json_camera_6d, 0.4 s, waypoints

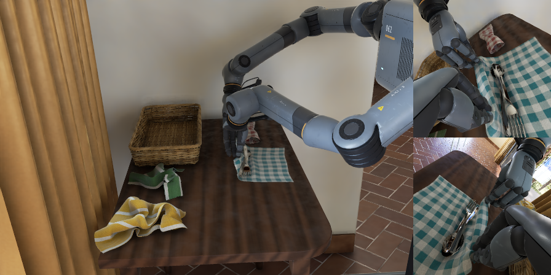R 102 -15 1446, 3 92 39, -15 39 -91, 0, tips 15 38 124, 24 49 124, 6 51 125, -13 48 121. L 100 46 1311, 3 92 40, 16 39 -91, 0, tips 15 -40 124, 24 -52 125, 6 -47 125, -13 -47 121. Base. Camera 648, -4 -92 -40
{"right": {"position": [0.102, -0.015, 1.446], "rotation": [0.988, 0.037, -0.152, -0.154, 0.393, -0.907], "gripper": 0.000, "thumb": [0.015, 0.038, 0.124], "index": [0.024, 0.049, 0.124], "middle": [0.006, 0.051, 0.125], "ring": [-0.013, 0.048, 0.121]}, "left": {"position": [0.100, 0.046, 1.311], "rotation": [0.986, -0.090, 0.141, 0.165, 0.386, -0.908], "gripper": 0.000, "thumb": [0.015, -0.040, 0.124], "index": [0.024, -0.052, 0.125], "middle": [0.006, -0.047, 0.125], "ring": [-0.013, -0.047, 0.121]}, "base": [0.000, 0.000, 0.000]}

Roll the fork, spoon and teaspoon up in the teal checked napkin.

{"right": {"position": [0.129, -0.012, 1.449], "rotation": [0.979, 0.178, -0.098, -0.159, 0.374, -0.914], "gripper": 0.000, "thumb": [0.019, 0.061, 0.116], "index": [0.023, 0.037, 0.120], "middle": [0.006, 0.043, 0.121], "ring": [-0.013, 0.049, 0.121]}, "left": {"position": [0.130, 0.054, 1.311], "rotation": [0.979, 0.051, 0.197, 0.159, 0.411, -0.898], "gripper": 0.000, "thumb": [0.019, -0.062, 0.115], "index": [0.023, -0.036, 0.119], "middle": [0.006, -0.042, 0.122], "ring": [-0.013, -0.048, 0.121]}, "base": [0.000, 0.000, 0.000]}
